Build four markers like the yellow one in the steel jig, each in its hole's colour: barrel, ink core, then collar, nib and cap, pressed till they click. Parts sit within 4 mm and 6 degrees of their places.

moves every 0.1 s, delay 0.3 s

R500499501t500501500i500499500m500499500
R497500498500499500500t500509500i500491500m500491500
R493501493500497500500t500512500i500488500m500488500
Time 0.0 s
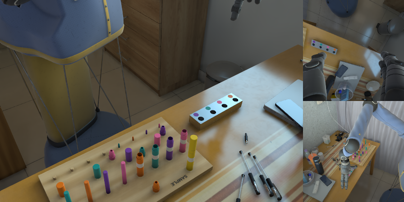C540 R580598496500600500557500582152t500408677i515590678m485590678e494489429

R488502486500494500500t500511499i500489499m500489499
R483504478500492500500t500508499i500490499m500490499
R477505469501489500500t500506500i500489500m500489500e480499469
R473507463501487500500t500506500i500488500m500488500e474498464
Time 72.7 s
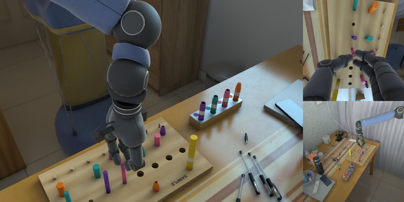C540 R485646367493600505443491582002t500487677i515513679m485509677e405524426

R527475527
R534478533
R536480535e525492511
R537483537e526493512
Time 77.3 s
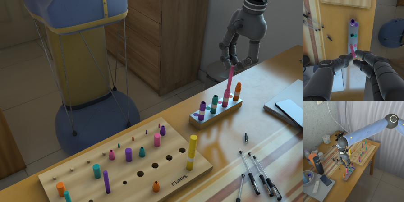C540 R566624444493600506443491582001t500488677i515513679m485509677e464515464

R500507502
R500513501500500501500
R500519501
R501525502499500501500
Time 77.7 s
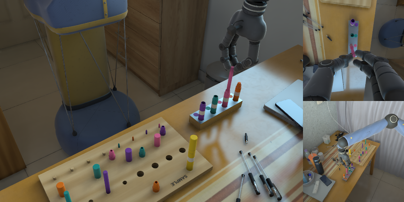C540 R566625445493600505443491582001t500488677i515513679m485509677e464515464

R501529502499500502500
R501528502
R501525502
R500517501
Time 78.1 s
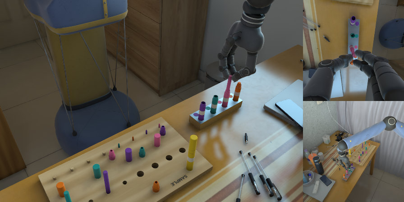C540 R566635444491599505443491582001t500488677i515513679m485509677e466521463

R499511501t500502499i500496498
R499505501t500501500i500499500
R500502501t500499500i500501500m500501500
Rt500498500i500502500m500503500
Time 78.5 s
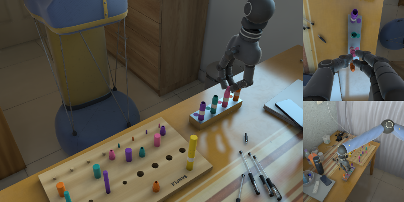C540 R566645445490599505443490582001t500488677i515513679m485509677e469527462

Rt500496500i500503500m500504500
Rt500495500i500504500m500505500
Rt500493499i500505499m500506500
Rt500496500i500503499m500505501
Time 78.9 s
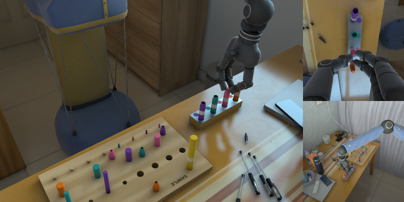C540 R566646445490599505443490582005t500486677i515515679m485511677e469528462

Rt500498500i500501499
hold
R500498501
R500495501m500501500
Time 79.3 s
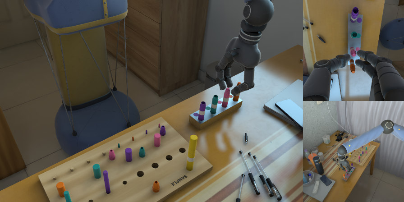C540 R566646445490599505443490582016t500480677i515519678m485517678e469529461

R499490501
R497483499e500491505
R492477495
R482478486
R472482477
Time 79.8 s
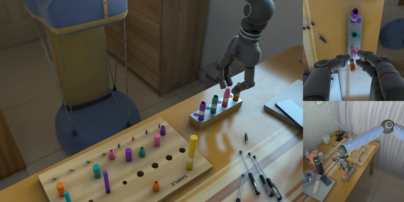C540 R566644445490599505443490582017t500479677i515519678m485518678e468527462

R464488469
R460490466
R459492465
R459493466
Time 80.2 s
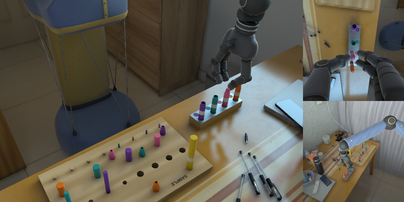C540 R559636438490599505443491582017t500479677i515519678m485518678e461520459

R459495467
R460496466500500500500e471495483
R460496466e471495485
R460496466500500500500e472497486
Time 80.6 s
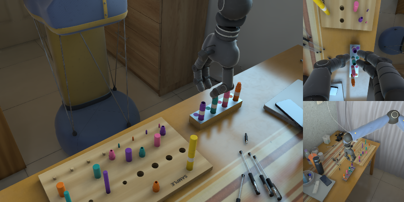C540 R542633423491599505443491582017t500479677i515519678m485518678e446516448

R459498466
R460498466500500500500
R460498466
R460497466
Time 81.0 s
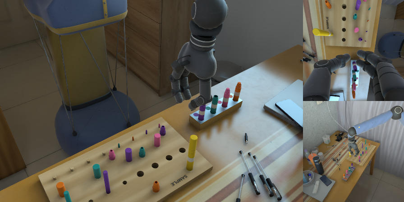C540 R525632408491599505443491582017t500479677i515519678m485518678e431513441

R460497466500500500500
R459498465e477502491
R460499466e479501493
R460499466e480505492
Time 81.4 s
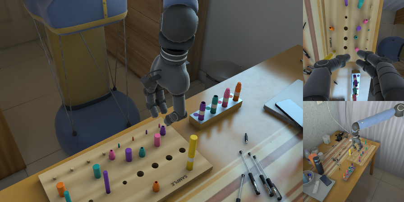C540 R507631392492600506443491582017t500479677i515519678m485518678e418512436

R460500466499500500500e477515487
R460501466e478517487
R459502466e482512490
R460501466500500500500e487509493
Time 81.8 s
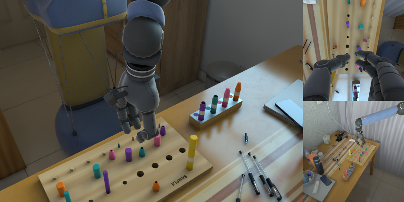C540 R490631377492600506443491582017t500479677i515519678m485518678e406512432

R461502467
R461505468
R466507472
R472510476e493522490
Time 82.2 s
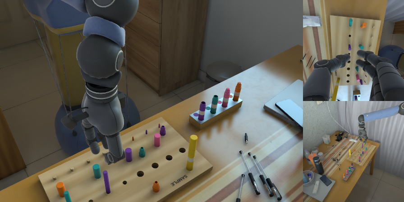C540 R472632361493600506443491582017t500479677i515519678m485518678e396516428

R482511485e496524490
R490512493e500519493
R496508499e504510497
R499503501e505507498
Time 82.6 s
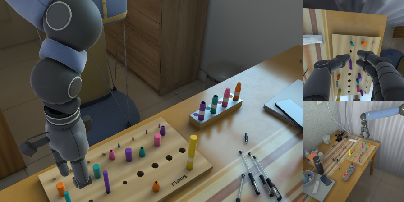C540 R457636348493600506443491582017t500479677i515519678m485518678e391521425

hold
hold
R500499501
hold
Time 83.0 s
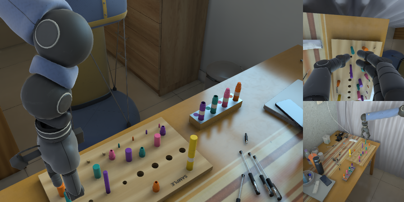C540 R455640346493600506443491582017t500479677i515519678m485518678e389524423

hold
hold
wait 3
R500502502
R500506502
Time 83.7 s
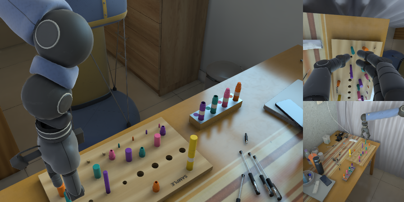C540 R455640346493600506443491582017t500479677i515519678m485518678e389525423

R500508502
R500508501
R499507502
R500506502t500505500i500496500m500496500
R500503502t500506500m500495500
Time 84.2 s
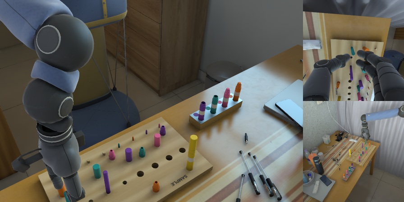C540 R455643346493600506443491582017t500479677i515519678m485518678e389526423

Rt500506500i500495500
Rt500506500i500495500m500495500
Rt500506500i500495500m500495500
Rt500501500i500500499m500495500
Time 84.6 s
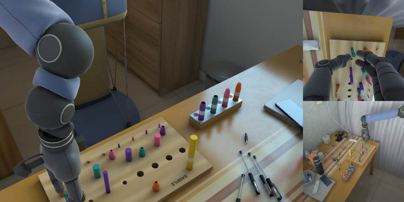C540 R454646346493600506443491582010t500483677i515516678m485516678e389528422

Ri500500499m500495500
Rt500504498i500496499m500499499
R500495501t500505498
R500489502
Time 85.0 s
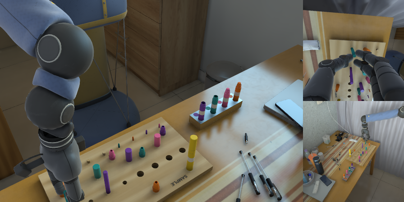C540 R454646346493600506443491582002t500488678i515514679m485510678e389528422

R501476503
R503465504
R510455510
R517453517
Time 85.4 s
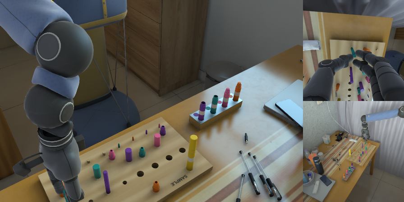C540 R454645346493600506443491582000t500489677i515514679m485509677e389527422

R526457524
R533466530
R538475534e522487510
R540483537e522490509
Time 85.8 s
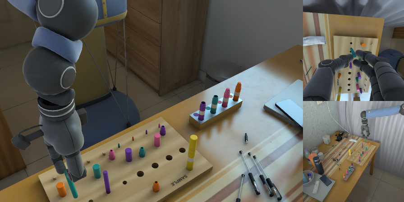C540 R458628350493600505443492582000t500489677i515514679m485509677e390518426

R541488538e522495507
R541492539e522498506
R541493539e525497507
R542493538e528491513
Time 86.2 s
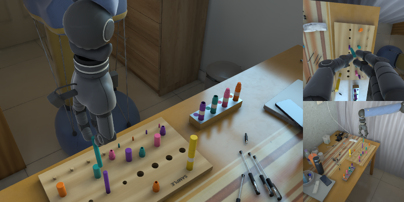C540 R474616363493600505443492582000t500489677i515514679m485509677e396510431

R542493539e530491514
R542493539e529496512
R542494539
R541495538
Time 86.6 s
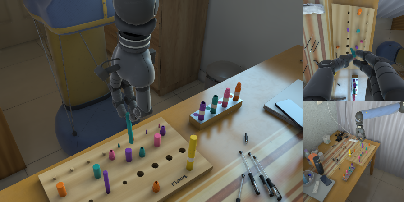C540 R492614379492600505443491582000t500489677i515514679m485509677e406506435

R541494538
R542494539e532501513
R542495539e535494520
R542496539e536495522
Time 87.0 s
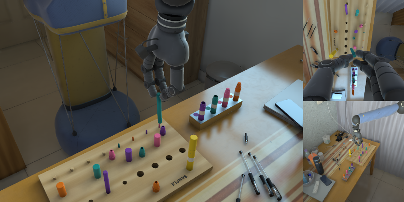C540 R510612396492600505443491582000t500489677i515514679m485509677e417504440

R542498539e535502519
R542500539
R541502538t500503499i500495498
R540505537
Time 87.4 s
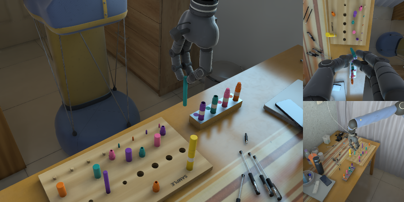C540 R528610412492600505443491582000t500489677i515514679m485509677e431501448

R536509534
R530513529
R519516519
R509515509
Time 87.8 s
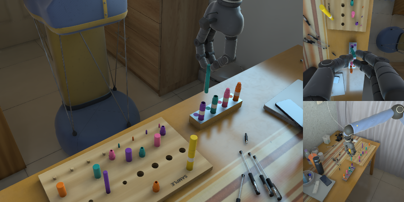C540 R545612428492600506443491582000t500489677i515514679m485509677e446504456

R503510503
R500505502
R500502502
hold
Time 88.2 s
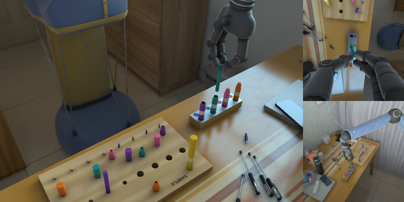C540 R554618436492600506443491582000t500488677i515514678m485509677e454509458

hold
R500499501
hold
hold
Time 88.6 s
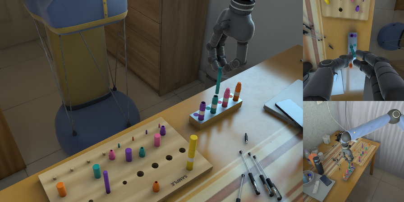C540 R555621436493600506443491582000t500488677i515514678m485509677e454510458

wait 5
R500500502
R500502503
R499503503
R499503502
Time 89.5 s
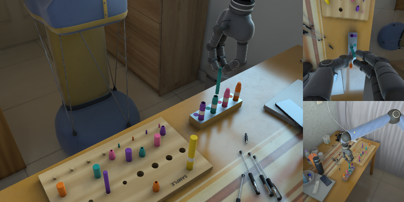C540 R555621436493600506443491582000t500488677i515514678m485509677e454510458

R500503501
R500504501
R500504502
R500504502
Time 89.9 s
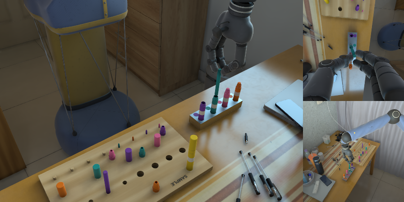C540 R554622437493600506443491582000t500488677i515514678m485509677e453511457

hold
hold
hold
R500502501
